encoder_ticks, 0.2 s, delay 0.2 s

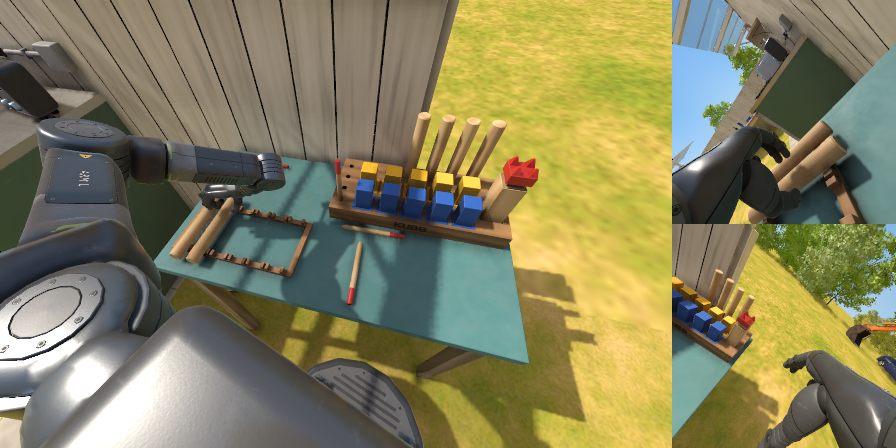R joints 67 87 -39 126 83 -67 26, 418 -331 333, 17 5 -98, 95 25 18, 96, tips 15 -12 123, 23 106 124, 6 106 125, -10 40 67, -21 39 60. L joints 84 69 -114 96 53 -111 136, 312 568 65, -34 28 -90, 24 -90 -37, 44, tips 15 -17 124, 24 -76 125, 6 -76 125, -10 -40 66, -21 -39 60. Torso joints 261. Base. Head 31 50. Camera 89 39 601, 50 33 -80, 51 -86 -3
2807,3042,1604,3481,2998,1286,2348,96,15,-12,123,23,106,124,6,106,125,-10,40,67,-21,39,60,3003,2837,756,3141,2646,780,3591,44,15,-17,124,24,-76,125,6,-76,125,-10,-40,66,-21,-39,60,261,0,0,2048,2396,2619

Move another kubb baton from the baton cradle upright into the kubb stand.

2807,3042,1604,3481,2998,1286,2348,96,15,-12,123,23,106,124,5,106,125,-10,40,67,-21,39,60,2958,2827,749,3108,2636,830,3607,45,15,-17,124,25,-76,125,6,-76,125,-10,-40,66,-21,-39,60,261,0,0,2048,2396,2619
